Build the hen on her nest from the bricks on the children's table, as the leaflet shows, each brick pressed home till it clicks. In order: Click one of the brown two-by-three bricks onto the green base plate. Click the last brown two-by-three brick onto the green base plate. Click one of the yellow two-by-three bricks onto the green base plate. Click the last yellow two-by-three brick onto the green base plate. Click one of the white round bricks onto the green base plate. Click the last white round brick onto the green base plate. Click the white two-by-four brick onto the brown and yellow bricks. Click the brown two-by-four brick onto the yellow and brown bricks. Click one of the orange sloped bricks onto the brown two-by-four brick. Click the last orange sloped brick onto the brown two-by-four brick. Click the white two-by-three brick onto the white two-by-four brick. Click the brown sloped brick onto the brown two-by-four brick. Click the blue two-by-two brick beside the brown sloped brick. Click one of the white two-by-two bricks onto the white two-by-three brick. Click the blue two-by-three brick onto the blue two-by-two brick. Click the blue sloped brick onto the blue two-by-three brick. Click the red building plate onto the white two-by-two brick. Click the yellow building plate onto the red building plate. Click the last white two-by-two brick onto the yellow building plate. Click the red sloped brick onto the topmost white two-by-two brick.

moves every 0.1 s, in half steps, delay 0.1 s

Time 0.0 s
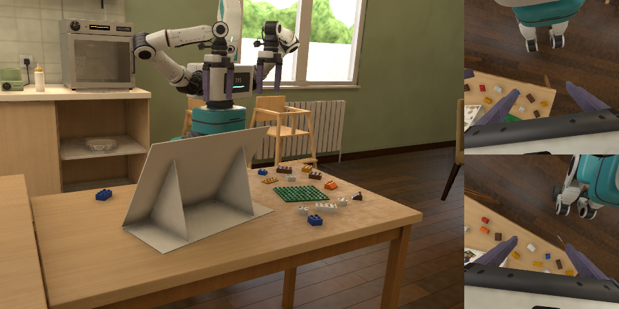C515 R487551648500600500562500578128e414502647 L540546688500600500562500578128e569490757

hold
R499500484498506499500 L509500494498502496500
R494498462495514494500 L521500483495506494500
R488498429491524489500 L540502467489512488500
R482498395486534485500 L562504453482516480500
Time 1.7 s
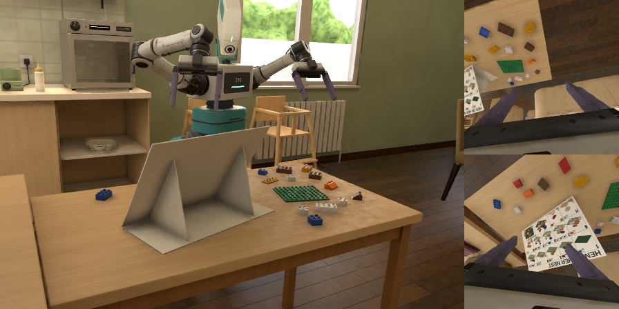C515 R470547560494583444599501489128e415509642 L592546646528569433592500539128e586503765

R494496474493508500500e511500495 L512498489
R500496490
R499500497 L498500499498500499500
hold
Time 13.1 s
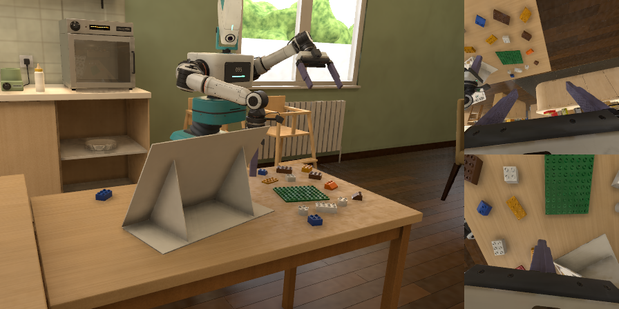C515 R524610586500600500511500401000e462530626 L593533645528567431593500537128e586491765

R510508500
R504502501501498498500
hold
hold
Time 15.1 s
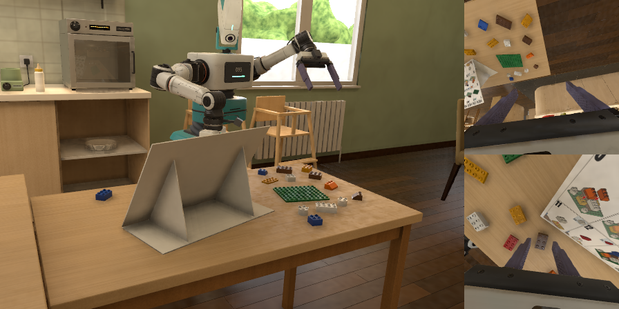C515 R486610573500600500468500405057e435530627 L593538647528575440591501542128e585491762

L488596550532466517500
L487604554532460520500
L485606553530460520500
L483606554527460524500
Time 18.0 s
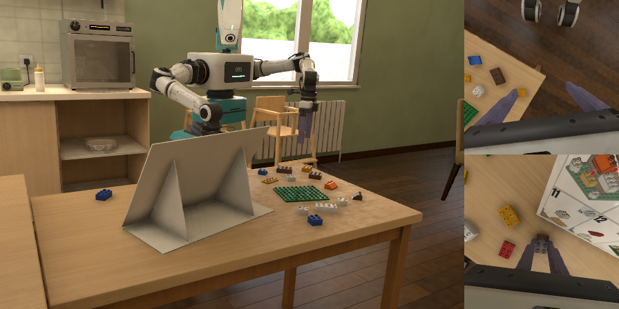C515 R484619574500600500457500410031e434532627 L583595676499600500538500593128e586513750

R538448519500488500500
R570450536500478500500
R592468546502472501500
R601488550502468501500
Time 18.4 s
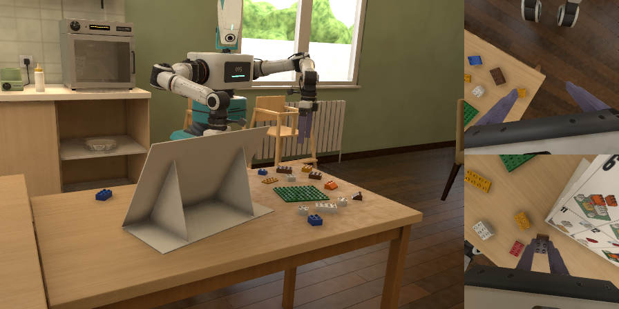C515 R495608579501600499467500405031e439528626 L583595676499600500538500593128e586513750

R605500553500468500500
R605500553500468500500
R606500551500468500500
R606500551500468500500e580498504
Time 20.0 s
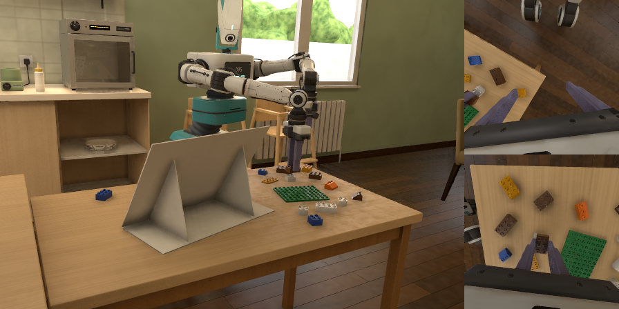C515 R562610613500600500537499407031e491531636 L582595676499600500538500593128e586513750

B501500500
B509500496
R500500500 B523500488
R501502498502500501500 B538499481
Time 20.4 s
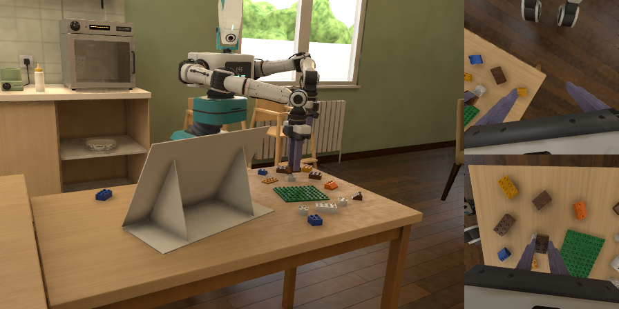C515 R563609609501600499536499407031e492531633 L584595672500600499539501592128e589513746

R501504498 B548499476
L499502497 B553499473
B553499474
R498500499 B547499477
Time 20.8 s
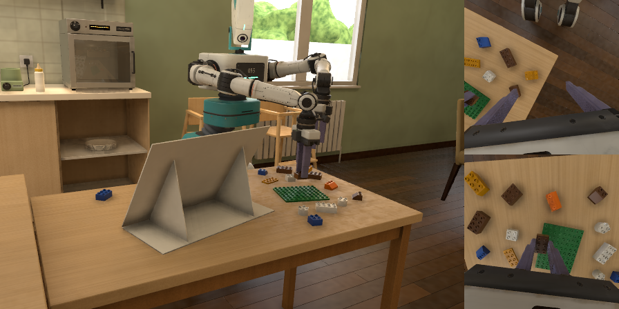C515 R568610588500600500528500404031e500531618 L595595649499600500546500589128e605513722

B535499482
R499498502 B520499489
R501496503
hold
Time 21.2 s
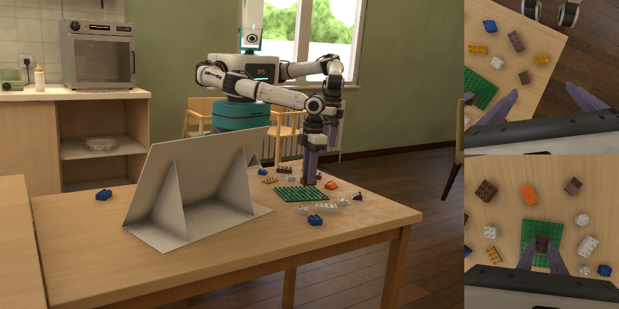C515 R570610577500600500525500403031e503531610 L599595637499600500550500587128e612513710

L501498503
hold
hold
hold
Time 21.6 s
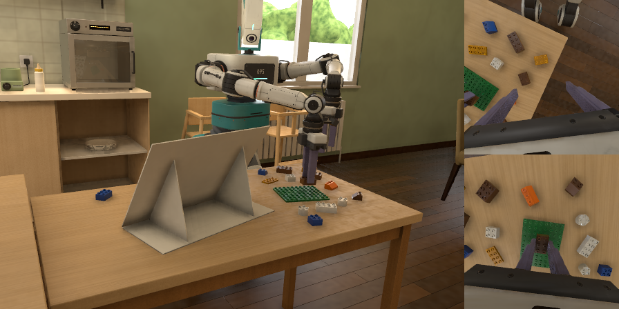C515 R570610578500600500525500403031e503531611 L598595638499600500549500587128e612513711

hold
R500512500
R500524500
R500526500
R500520500
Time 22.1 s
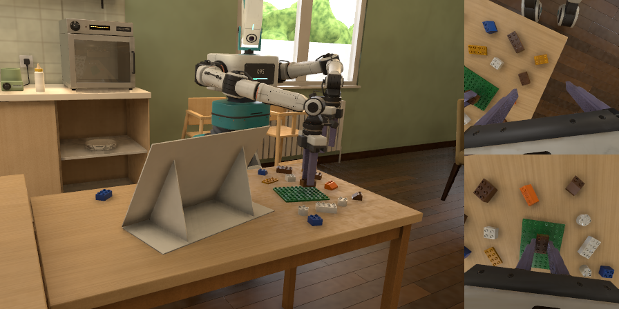C515 R570613578500600500525500403031e503533611 L599595638499600500549500587128e612513711

hold
R500502500
hold
hold
R500504500
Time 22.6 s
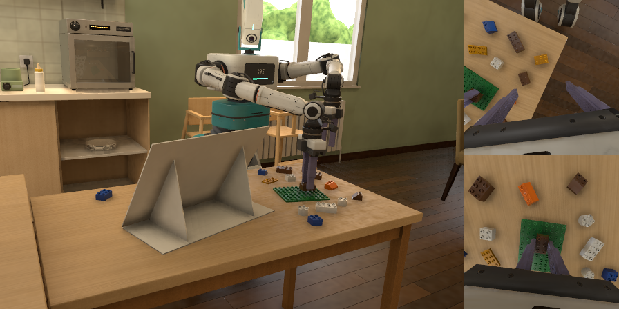C515 R570615578500600500525500403031e504534611 L599595638499600500549501587128e612513711

R502510501500498500500
R502512501
R500512500
R498522499
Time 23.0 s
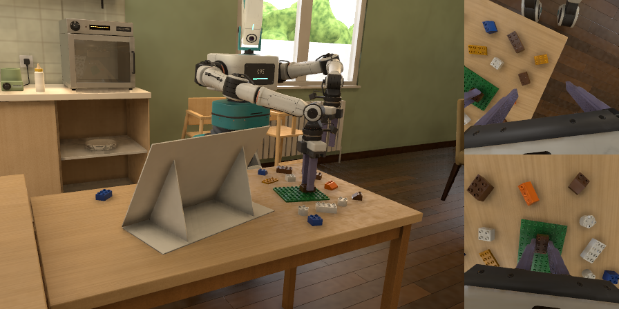C515 R570617578500600500526500403031e504535611 L599595638499600500549501587128e612513711

R500532500
R500538500
R500540500
hold
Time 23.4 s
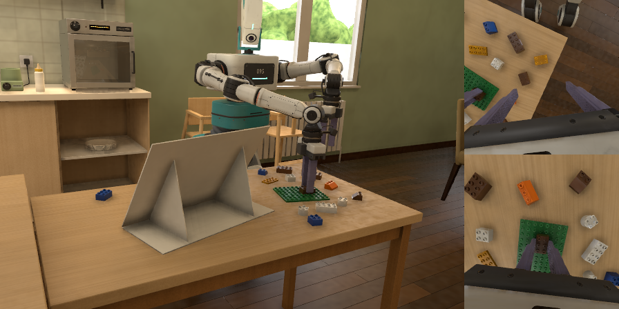C515 R570618578500600500525500403031e505536612 L598595639500600499549501587128e612513711

hold
hold
hold
R500522500 L516504509500496500500
R500504500500500500516 L533504525501490498500
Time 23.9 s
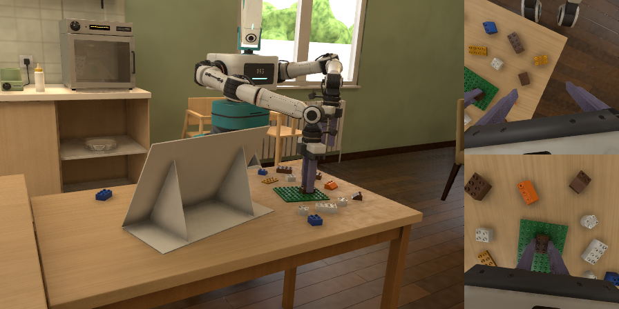C515 R570618578500600500525500403031e505536612 L598595639500600499549501587128e613513712

R500500500 L555502547501482498500
R500496500 L571498566500476500500
R502478504 L580500574500474500500
R505458513500504500510 L581502576502474501500
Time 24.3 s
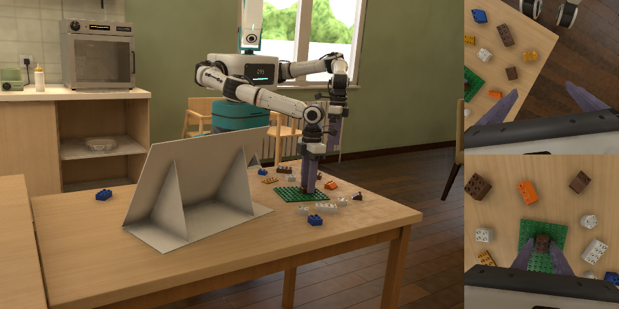C515 R570617578500600500525500403047e504535611 L612595651501600499535501594128e623511726

R516452547500518500500 L579502576502474501500e537492574
R531456582500532500500 L575502574502474501500e528488568
R538474604501540503500 L564500561500478500500e522494559
R539494612502544501500 L552500548500482500500
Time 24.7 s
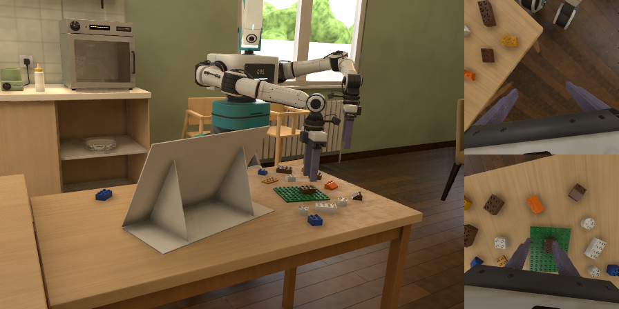C515 R575608591501600499508499400057e503529611 L629595667500600499516501599128e630509742

R539504612502544501500 L535502534503488499500
R539504609502542501500 L522502520503492499500
R533506596501538498500 L512500508
R529508578501530498500 L503500502
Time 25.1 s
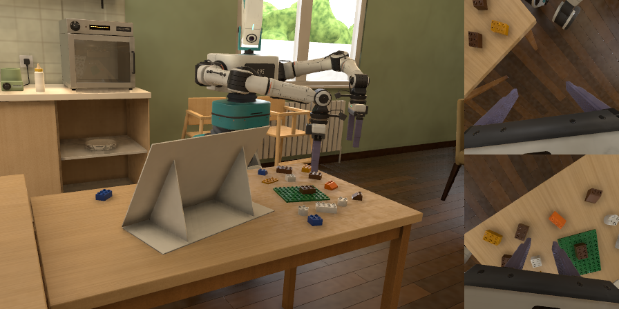C515 R584608616500600499476499403057e510529614 L636596674500600500508500600128e631510747

R518512551502520501500
R510514528502512501500
R504510512 L500500500
hold
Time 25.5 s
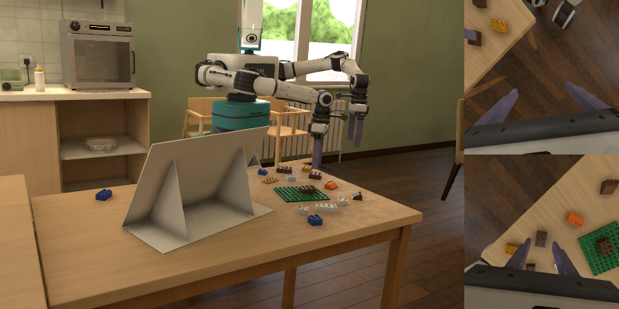C515 R587611626499600500463500407057e514530617 L636596674500600500508500600128e631510747

hold
hold
R501512498
R501526496
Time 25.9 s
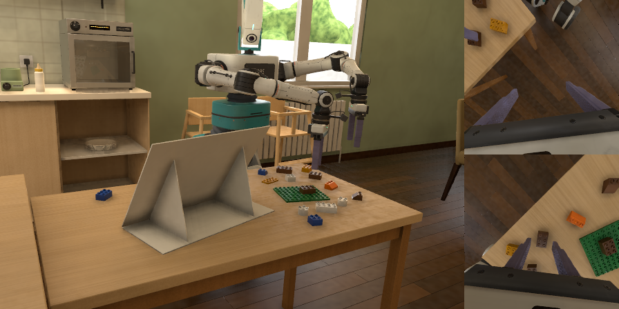C515 R587612626500600500463500407057e514531617 L636595674500600500508500600128e631510747

R499536497
R500538500
R500530500
R500520500
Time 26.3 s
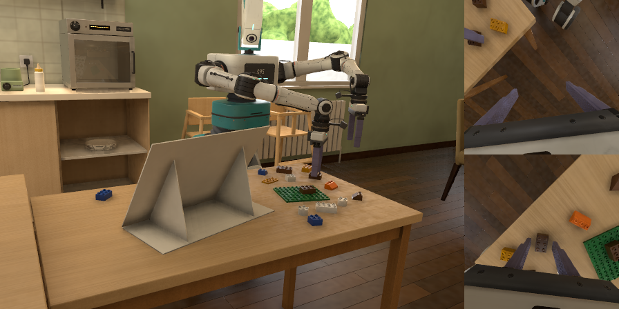C515 R587619626499600500463500407057e515535617 L636595674500600500508500600128e631510747

hold
hold
R500500500501500498460
R500500500501500498460
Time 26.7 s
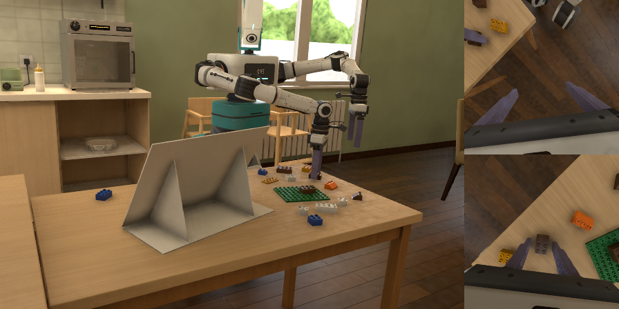C515 R587620626500600500463500407057e514535617 L636595674500600500508500600128e631510747

R500500500500500500460
hold
R500500500500500500460
R500500500500500500467
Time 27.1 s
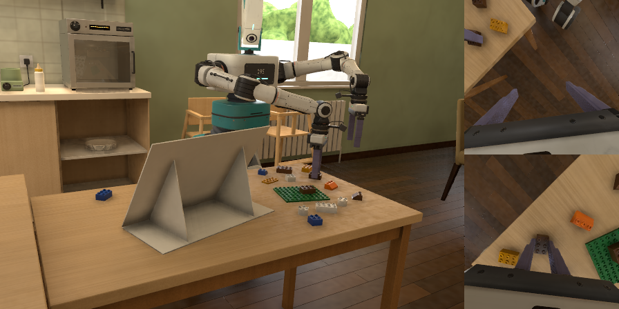C515 R587620626500600500463500407031e514535617 L636596674500600500508500600128e631510747

R500498500
R497484493500498500500
R490468483500494500500
R475462456500484500500
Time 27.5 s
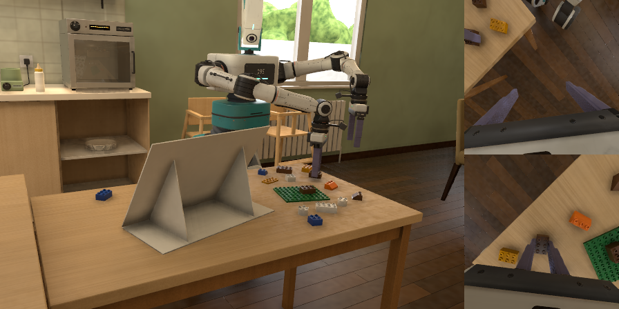C515 R586617624500600500465500406031e513533616 L636596674500600500508500600128e631510747

R458466427500474500500
R450474410500468500500
R447484405500466500500
R447488405500466500500
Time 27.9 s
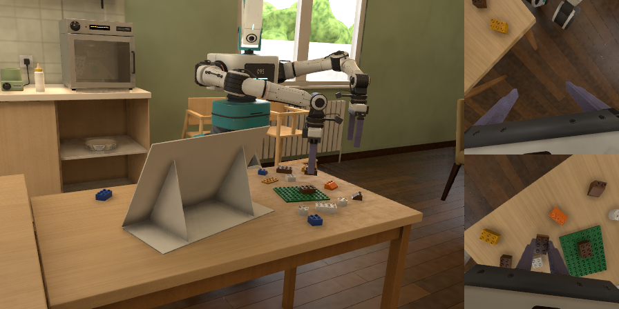C515 R576611605501600500487500401031e502530610 L636595674500600500508500600128e631510747

R447490405499466502500
R445492406499466502500e465488488
R449494412500466500500e471494492
R458496423498472499500
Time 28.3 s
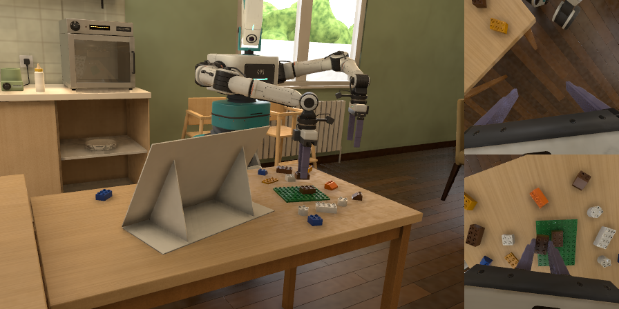C515 R564609584500600501514501401031e493529607 L636595674500600500508500600128e631510747

R466506440497478501500
R478512461499486502500
R489514480499494502500
R496510492
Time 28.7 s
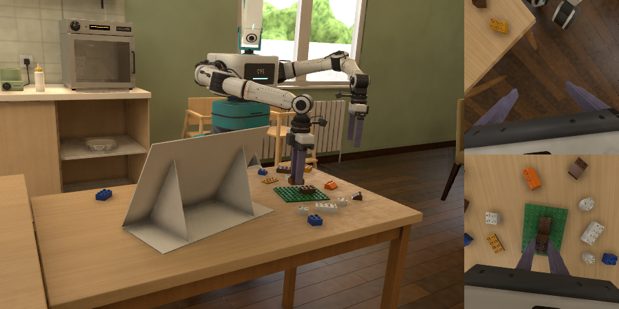C515 R559611575500600500525500403031e492531607 L636596674500600500508500600128e631510747

R498504499498498499500
R500500500
hold
hold
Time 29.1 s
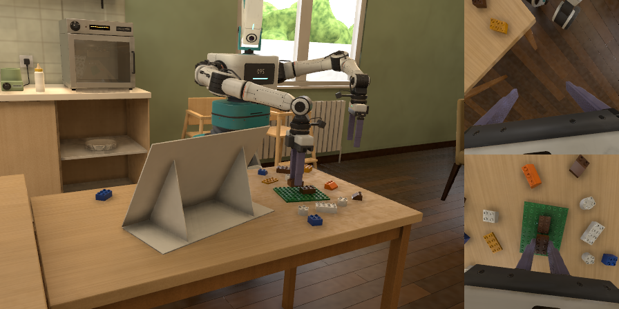C515 R558611575500600500526499403031e491531607 L636595674500600500508500600128e631510747

R500504500
R500510500
R499516502
R500520500
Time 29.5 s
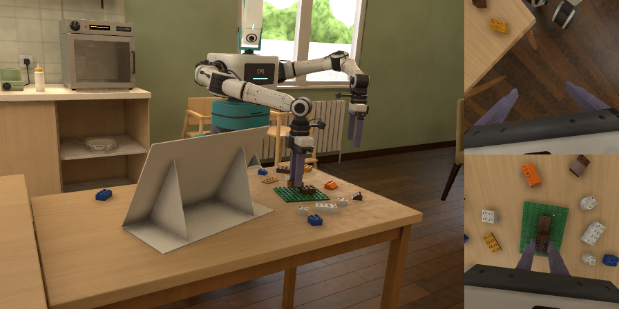C515 R558613575500600500526500403031e492532607 L636595674500600500508500600128e631510747

R500520500
R502518501
R502514501
R502512501
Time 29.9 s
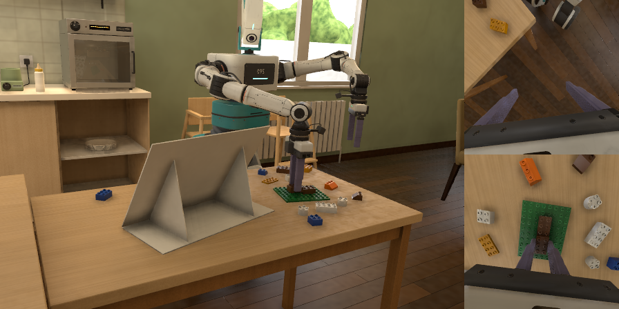C515 R559617575500600500526500403031e492534607 L636596674500600500508500600128e631510747

R500522500
R500532500
R500538500
R500540500
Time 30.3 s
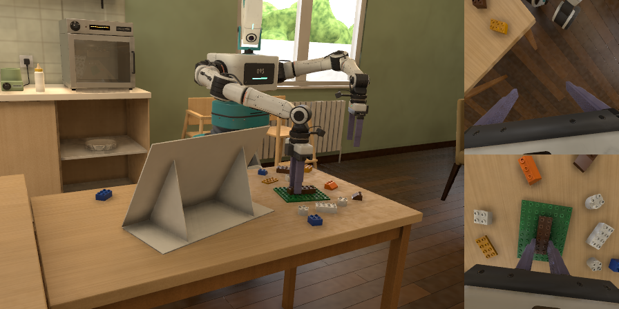C515 R559619575500600500525500403031e493535608 L636595674500600500508500600128e631509746

hold
hold
hold
R500522500 L515502496500496500500
R501504498500500500516 L531502494500490500500
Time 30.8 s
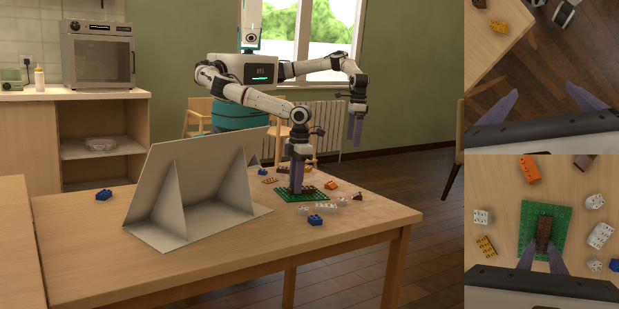C515 R559619575500600500525499403031e493535607 L636595674500600500507500600128e632510747

R501500498 L539502496500486500500
R500496500 L542500500500486500500
R499478504 L533500501500488500500
R504456512502504501526 L522500500500492500500
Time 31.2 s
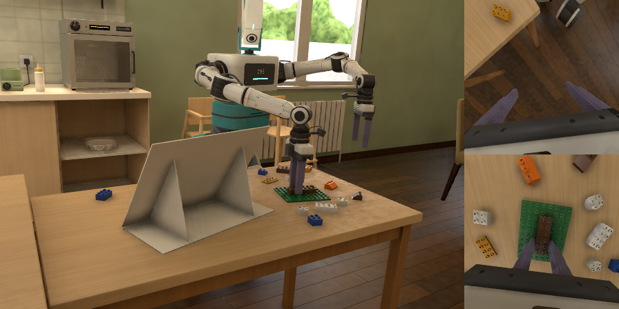C515 R559618575500600500525499403047e492534607 L645596674500600500497500600128e632511746

R516448547502514501500 L510500500
R527454584500524500500
R533472603500530500500
R537492613502532501500e518486502
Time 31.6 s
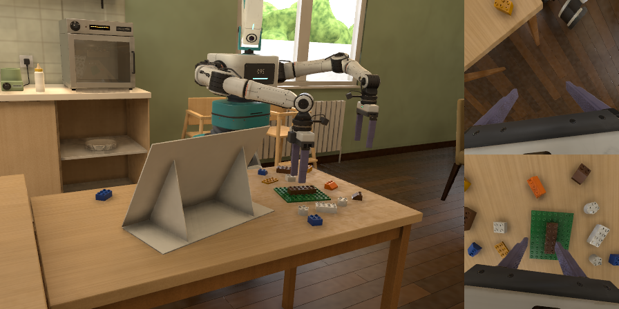C515 R563608588501600499512499401072e491529607 L647596674500600500495500600128e632512746

R539500617502534501500e530490509
R538502618502534501500e538496512
R537502615500534500500e541498514
R537502615501534498500e546500517
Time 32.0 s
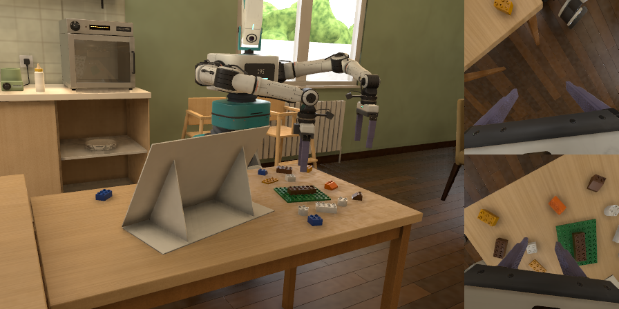C515 R572608614500600499487499401072e499527609 L647596674500600500495500600128e632512746

R539502617503534499500e555500523
R538502611502532501500e558502528
R532504598502528501500e551500528
R525508580501524498500
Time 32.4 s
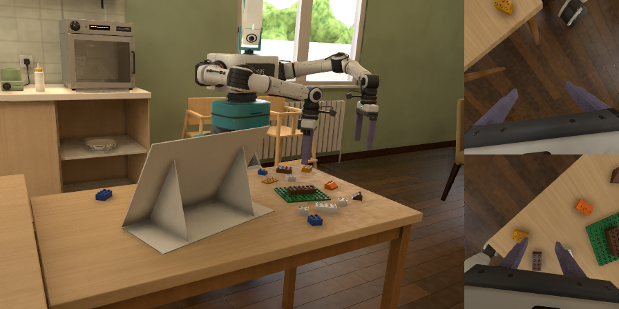C515 R580608639500600500463500407072e512527615 L647596674500600500495500600128e632512746

R517512553501516498500
R508514530502508501500
R504508512
hold
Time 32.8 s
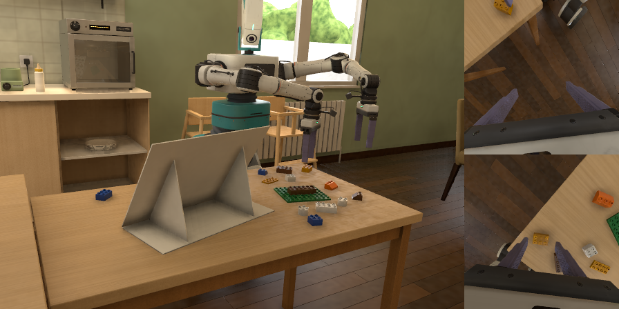C515 R583610650500600500453500412072e517528618 L647596674500600500495500600128e632512746

hold
R501514498
R501528498
R500538500
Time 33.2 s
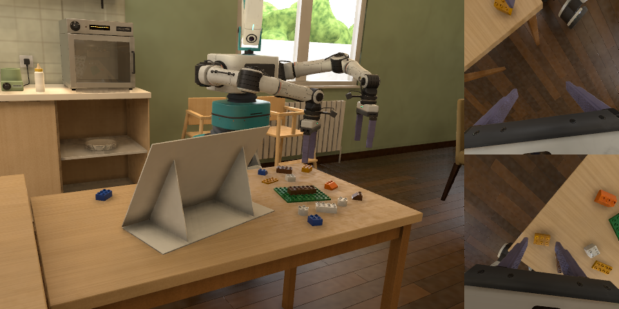C515 R583613649499600500453500412072e517530618 L647596674500600500495500600128e632512746

R500538500
R500530500498500499500
R501518498498500499460
R501508498501500498460
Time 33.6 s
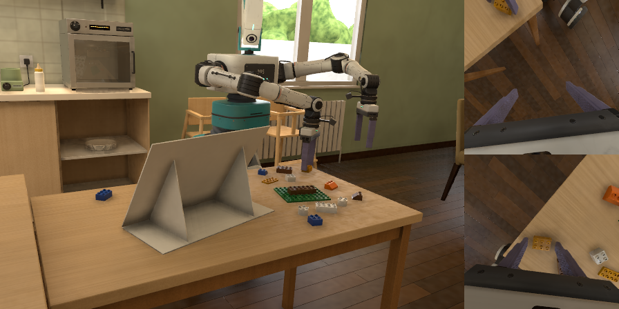C515 R583620649500600500453500412072e517533619 L647596674500600500495500600128e632512746

R500502500500500500460
R500500500500500500460
R500500500500500500490
R498500499500500500490
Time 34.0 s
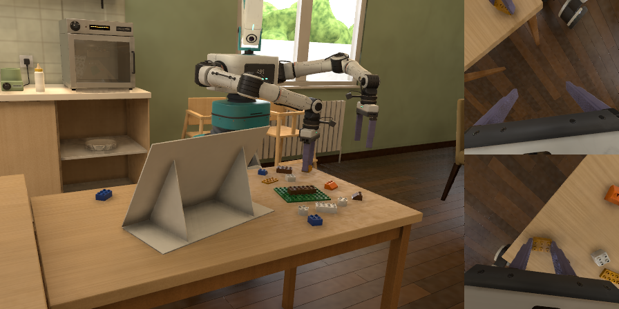C515 R583620649500600500453500412047e517534619 L647596674500600500495500600128e632512746

R498496499500502500490
R497478493500504500500
R495462479500508500500
R484460443500520500500
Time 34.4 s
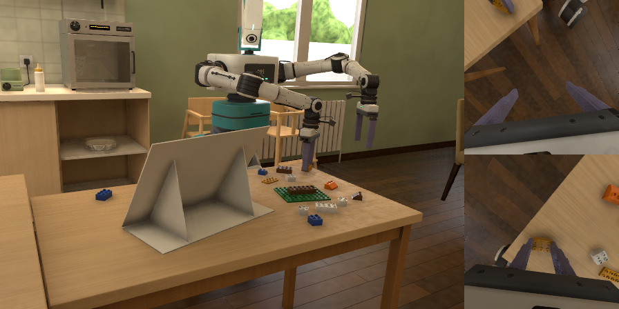C515 R583617648500600500451500413047e515531618 L647596674500600500495500600128e632512746

R473466406500532500500
R468478388502540501500
R467492385500542500500
R467498382500542500500
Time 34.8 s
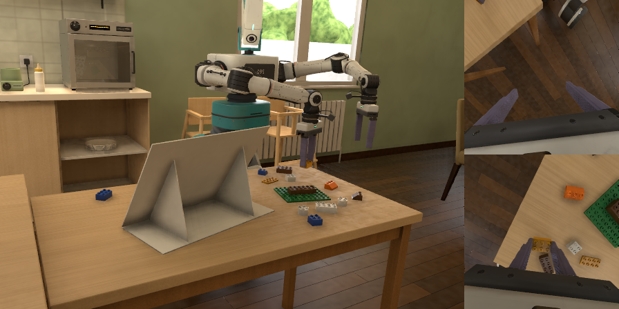C515 R577611627500600501430501428047e503529611 L647596674500600500495500600128e632512746

R467498382499542502500
R467498382499542502500
R466498387497540501500
R472498400498536499500
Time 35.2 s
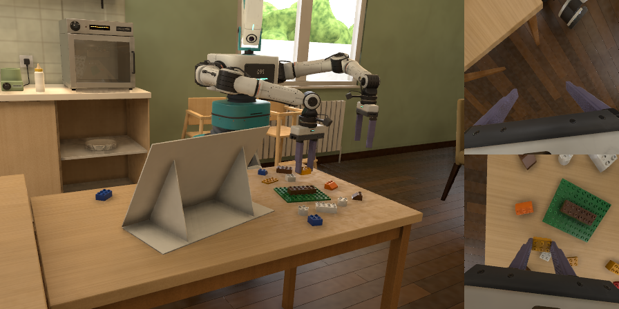C515 R569610601500600501411500455047e495529608 L647596674500600500495500600128e632512746

R478500419498530499500
R485504444499520502500
R491506467499512502500
R497504486
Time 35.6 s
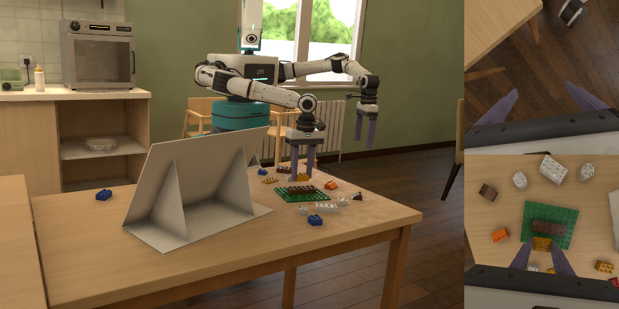C515 R565611585500600501404500473047e495531608 L647596674500600500495500600128e632512746

hold
R500502500
hold
R500500500
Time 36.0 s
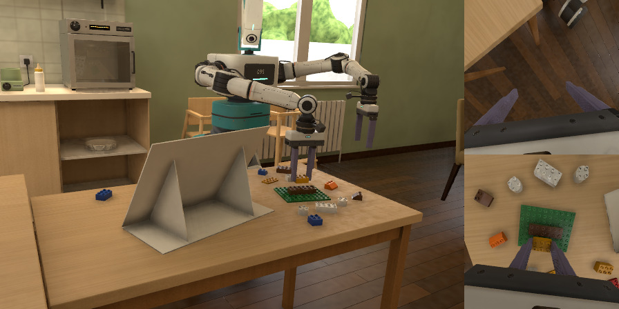C515 R565611584500600500403500474047e495531608 L647596674500600500495500600128e632512746

hold
R502502501
R501508503
R501514503
R501518503498502499500
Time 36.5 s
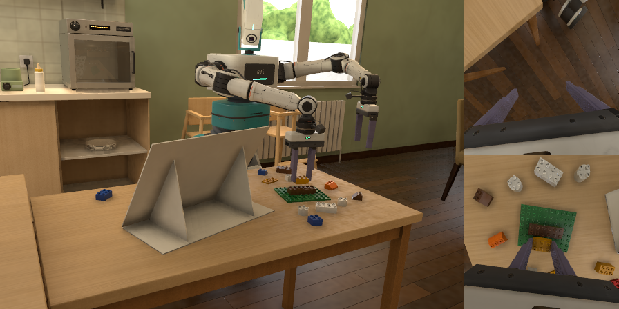C515 R565613584500600500403500474047e495531608 L647596674500600500495500600128e632512746

R500518500
R499518497500500500500
R502516497
R501514498
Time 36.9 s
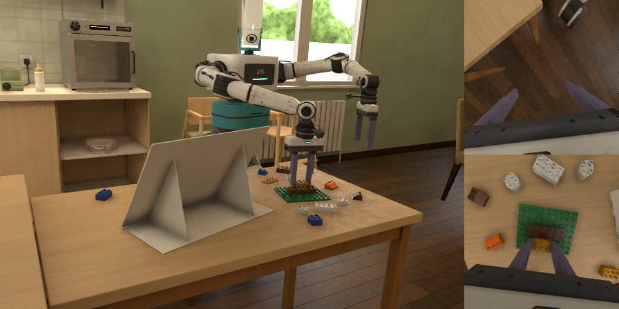C515 R565617584500600500403500475047e496533608 L647596674500600500495500600128e632512746

R500516500
R500526500
R500534500
R500538500
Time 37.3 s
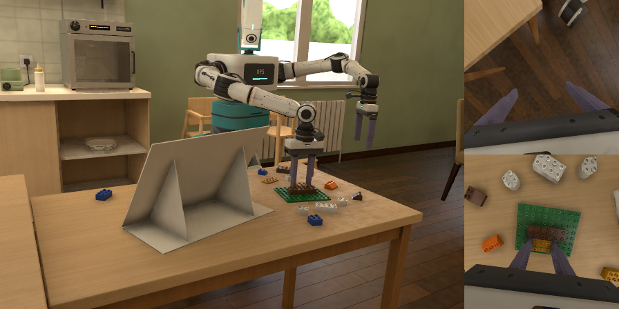C515 R565619584500600500403500475047e496535608 L646595674500600499495501600128e632512746

R499540502
hold
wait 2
R500520500e497502501
R500504500500500500516e497490498
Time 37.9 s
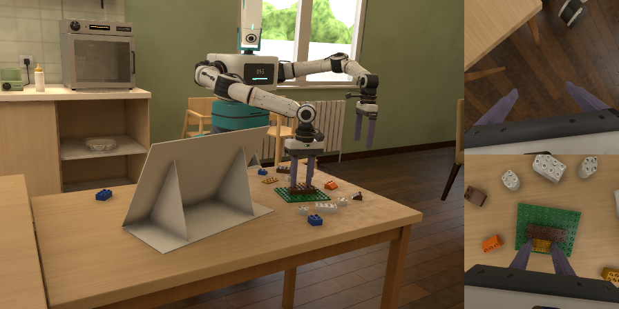C515 R565619584500600500403500475047e496534608 L646595674500600499495501600128e632512746

R500500500
hold
hold
R500496500 L497502501500498500460
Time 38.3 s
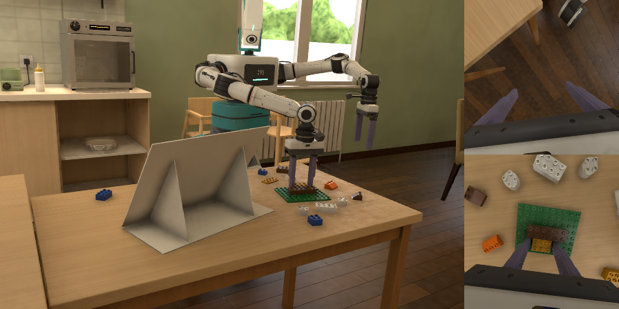C515 R565619584500600500403500475063e496533608 L647595674500600500495500600128e632512746

R499480502 L488504499500486500460
R495460511 L477506499500470500460
R481444535 L459510496500450500460e496486495
R466438564 L443516495500432500476e495482494
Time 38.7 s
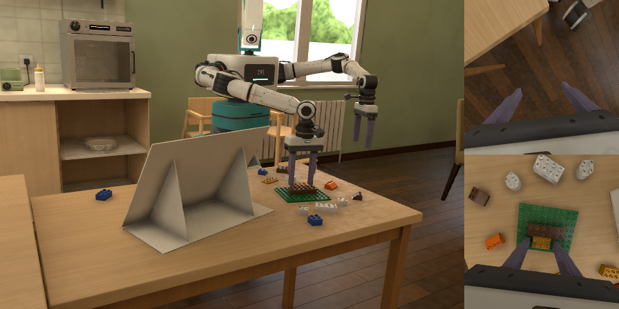C515 R564613586500600499403500475063e491529607 L643597673500600500478500598085e631510746

R457440580 L436516495500424500500e494484491
R455450583 L437516496500422500500e494488488
R459460574 L437516496499420502500e491486484
R465468561 L436516495499420502500
